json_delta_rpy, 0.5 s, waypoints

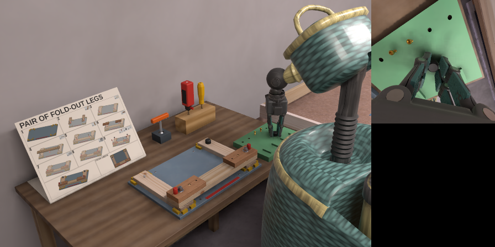R 676 -405 45, 0 -1 -100, -56 -83 0, 20. Camera -418 644 862, 77 -44 -46, -52 -85 -5

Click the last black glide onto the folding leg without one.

{"arm": {"position": {"x": 3.3, "y": 62.7, "z": 31.4}, "rotation": {"roll": 0.1, "pitch": 0.0, "yaw": 0.0}, "grip": 0.08}}
